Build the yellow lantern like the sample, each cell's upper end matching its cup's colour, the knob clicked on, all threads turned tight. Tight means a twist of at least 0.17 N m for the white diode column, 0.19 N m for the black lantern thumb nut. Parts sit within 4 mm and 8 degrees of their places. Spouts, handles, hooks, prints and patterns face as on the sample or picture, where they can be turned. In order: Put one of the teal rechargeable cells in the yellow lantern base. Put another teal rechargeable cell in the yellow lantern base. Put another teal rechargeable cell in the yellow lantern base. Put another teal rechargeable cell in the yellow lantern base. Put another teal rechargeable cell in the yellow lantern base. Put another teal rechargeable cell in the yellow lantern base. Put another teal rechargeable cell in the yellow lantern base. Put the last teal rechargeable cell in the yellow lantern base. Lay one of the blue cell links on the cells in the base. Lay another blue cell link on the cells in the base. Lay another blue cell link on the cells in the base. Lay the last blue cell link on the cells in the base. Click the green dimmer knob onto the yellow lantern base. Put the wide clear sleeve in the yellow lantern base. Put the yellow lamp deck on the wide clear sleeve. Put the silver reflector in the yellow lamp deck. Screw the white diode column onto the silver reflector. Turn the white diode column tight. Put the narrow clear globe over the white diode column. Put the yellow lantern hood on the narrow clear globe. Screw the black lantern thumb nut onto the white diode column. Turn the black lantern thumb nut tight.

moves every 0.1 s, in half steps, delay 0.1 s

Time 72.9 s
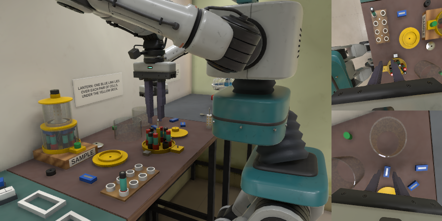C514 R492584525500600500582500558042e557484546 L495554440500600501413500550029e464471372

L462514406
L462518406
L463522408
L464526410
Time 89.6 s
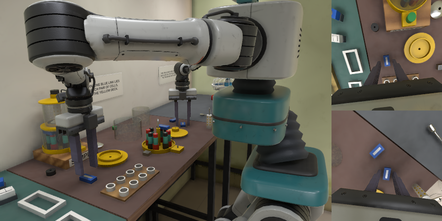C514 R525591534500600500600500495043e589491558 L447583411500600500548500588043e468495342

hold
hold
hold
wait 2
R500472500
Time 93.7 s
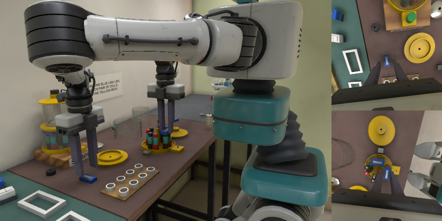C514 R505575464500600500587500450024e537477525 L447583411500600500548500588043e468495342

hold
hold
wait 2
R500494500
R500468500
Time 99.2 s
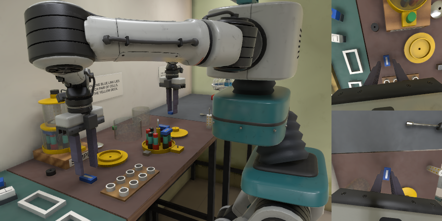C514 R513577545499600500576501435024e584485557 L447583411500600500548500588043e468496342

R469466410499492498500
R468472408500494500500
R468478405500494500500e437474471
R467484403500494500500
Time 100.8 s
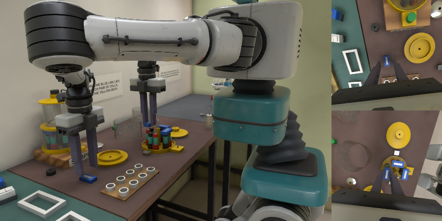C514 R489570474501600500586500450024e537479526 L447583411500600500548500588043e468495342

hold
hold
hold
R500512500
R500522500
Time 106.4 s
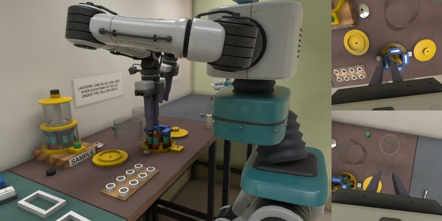C514 R501560530481598511550500586041e581483556 L492570461500600500550500586024e462488394

L500524500
L500524500
L500518500
L500510500
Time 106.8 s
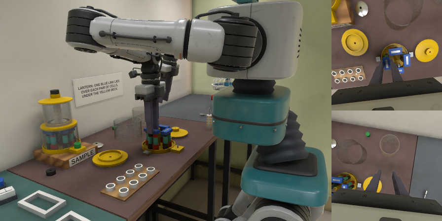C514 R501560530481598511551500586041e581483556 L492574461500600500550500586024e462490395

hold
hold
L500502500500500500506
hold
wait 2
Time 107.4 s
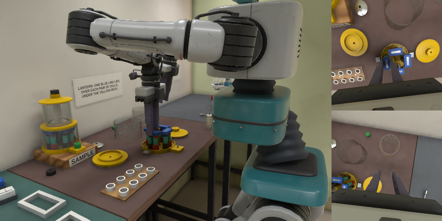C514 R501560530481598511551500586041e581483556 L492575461500600500550500586024e462490395

hold
hold
R483498498500498500500 L500484500
R454496496500494500500e461490488 L500460500
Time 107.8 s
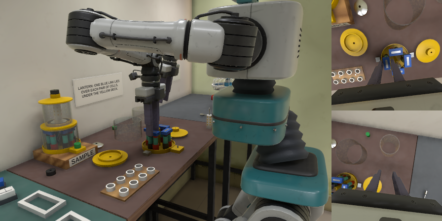C514 R501560530481598511550500586041e581483556 L492575461500600500550500586030e462490395

R427500494500490500500e438494480 L490438494500504500500
R405508492501488502500e419500471 L476424486500508500500
R397518490501488502500 L457428474500510500500
R395524489501488502500 L439446462500512500500
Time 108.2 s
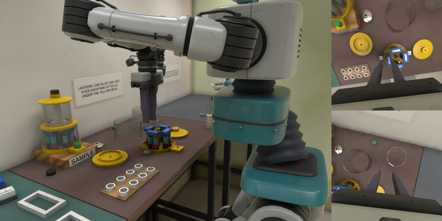C514 R483561529480598510544500590041e568482551 L489560459500600500554500584030e462484391

R395530489501488502500 L426466455500512500540
R396534491501488502500 L419482452498512501540
R401542492501488502500 L418494450498512501540
R405552492501486502500 L418502450500512500540e502506443
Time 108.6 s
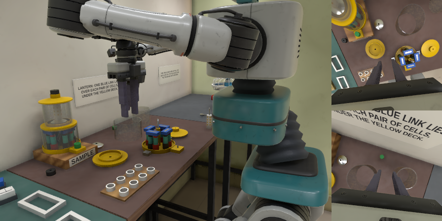C514 R461568527480598508535500594041e548488541 L472554449500600500561500579047e461483377

R422558492501488502500 L418508450500512500540
R447562496501490502500 L419514452498512501540
R471550498502492503500 L428524456498510501540
R489524502 L443528466499508503540
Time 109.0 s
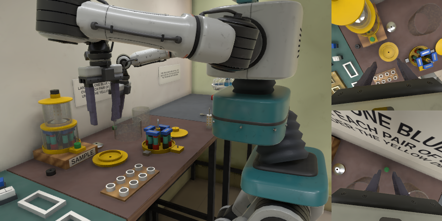C514 R446581525480598506527500596041e534499527 L454556438500600500568500573085e461485365

R497504502 L465522479499506503532
L485510490
hold
L501500502500500500500
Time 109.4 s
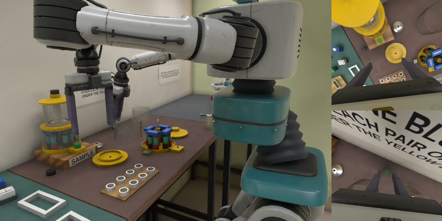C514 R445582525478597506526500597041e533501526 L448560434499600500571500571118e462488361

hold
hold
hold
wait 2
R498516501
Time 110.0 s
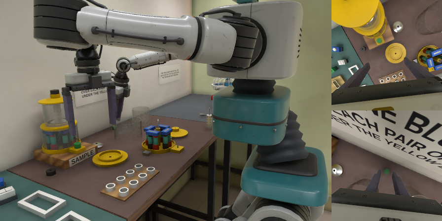C514 R445582525478597506526500596041e534501526 L448560434500600500571500571128e462488361

R494530501
R494536501
R494534501
R497522502
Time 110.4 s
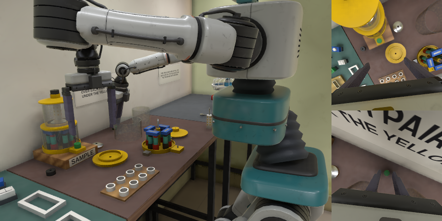C514 R444588526478597506526500596041e532504524 L448560435500600500571500571128e462488361

R498510501
hold
hold
R500500500500500500474
hold
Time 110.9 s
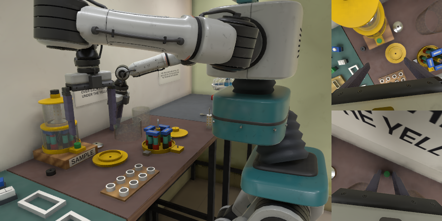C514 R444590526478597506526500597041e532507522 L448560435500600500571500571128e462488361

hold
hold
hold
hold
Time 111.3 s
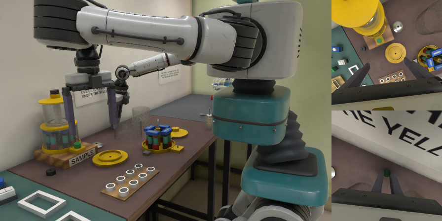C514 R444590526478597506526500596021e532507522 L448560435500600500571500571128e462488361

hold
R500500500500500500492
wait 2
R502468499
R506434494
R518412483
R531408470
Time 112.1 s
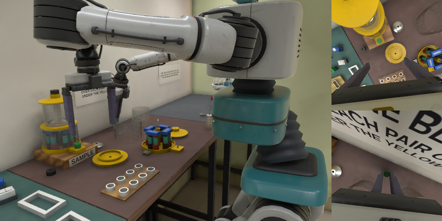C514 R445581525478597507526500596021e533502525 L448560435500600500571500571128e462488361

R545414458
R559426445
R568440438e535446528
R572452433e533448520
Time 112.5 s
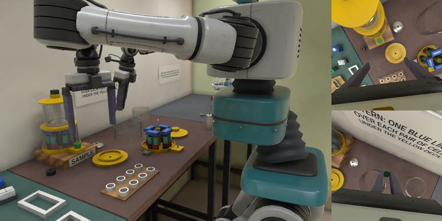C514 R456563515477597507526499596021e540489533 L448560435500600500571500571128e462488361

R575462429498500497500
R578470427
R580480426
R581486424
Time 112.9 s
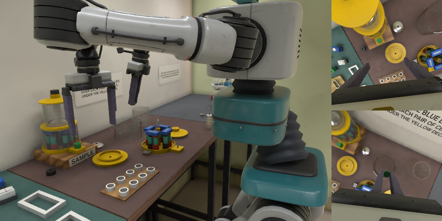C514 R472555499477597507526500596021e547479537 L448560434500600500571500571128e462488361

R581492424
R581498424e501476490
R580504422e494476485
R581510424e486482480
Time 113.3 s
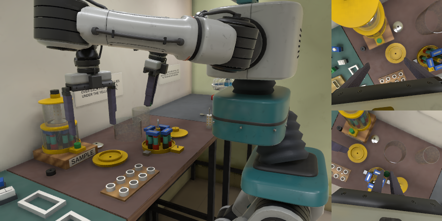C514 R490553482477597507526500596021e550473537 L448560435500600500571500571128e462488361

R579518424e479488475
R575526427
R571540431
R564554440
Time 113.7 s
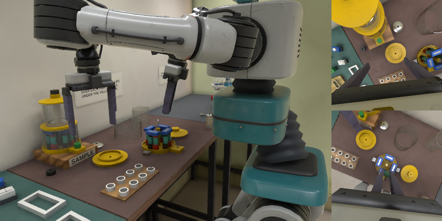C514 R507558466478597506526500597021e545470531 L448560435500600500571500571128e462488361

R541572463
R516582484
R505582497 L500500500
R502570499e480538486
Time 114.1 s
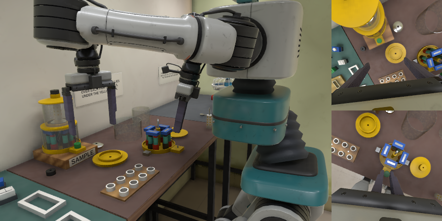C514 R514574459479597506526500597021e536477524 L448560435500600500571500571128e462488361

R500542500
hold
hold
hold
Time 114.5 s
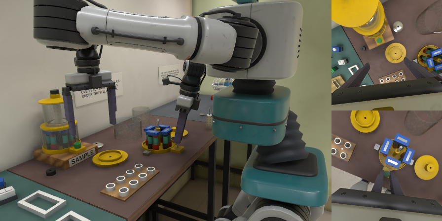C514 R514582459478597506526500597021e533482522 L448560434499600500571500571128e462488361

hold
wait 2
R500510500
R500520500
R500520500
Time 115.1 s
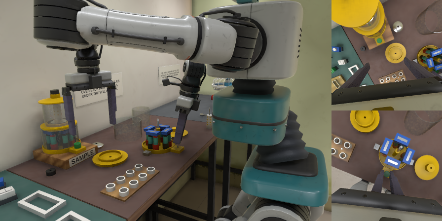C514 R514583459478597506526500597021e533483522 L448560434499600500571500571128e462488361

R500516500
R500516500
R500518500
R500516500
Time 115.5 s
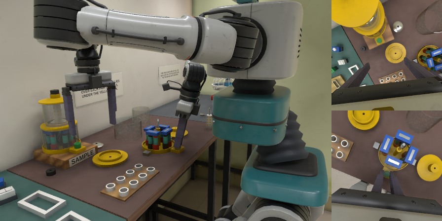C514 R514587459478597506526500597021e532486522 L448560434499600500571500571128e462488361

R498518501
hold
hold
R499508503
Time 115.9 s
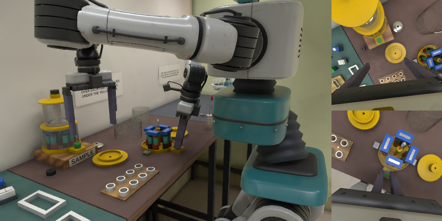C514 R514587459478597506526500597021e532486521 L448560434499600500571500571128e462488361

R499498503
R498496501
hold
hold
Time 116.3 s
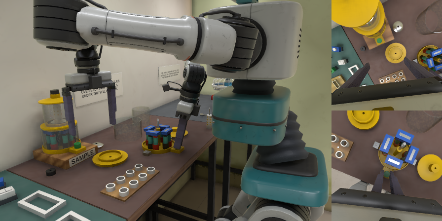C514 R514587459478597506526500597021e532486521 L448560434500600500571500571128e462488361

hold
R500500500
hold
hold
hold
